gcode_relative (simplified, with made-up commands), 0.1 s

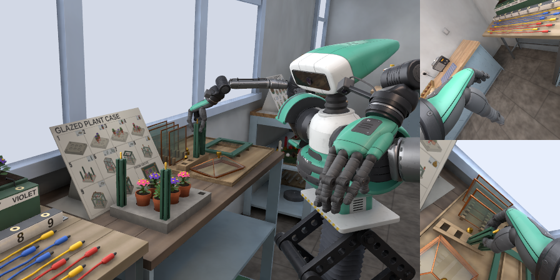R 382 -541 163, 0 0 -100, 80 -60 0, 17, tips 15 29 125, 23 61 126, 6 61 126, -10 40 59, -21 40 54. L 299 484 302, 0 1 -100, -91 -42 0, 96, tips 15 12 123, 21 -106 124, 4 -106 125, -13 -107 122, -28 -104 102. Base. Camera 648 1028 550, -20 -94 -26, -98 19 5

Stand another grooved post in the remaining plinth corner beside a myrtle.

T1 G91 G1 X0.4 Y-0.2 Z5.3 A0.0 B0.0 C0.0 S1.9
T1 M100 (ring) 0.1 0.9 -0.7
T1 M100 (little) -0.9 0.3 -1.4
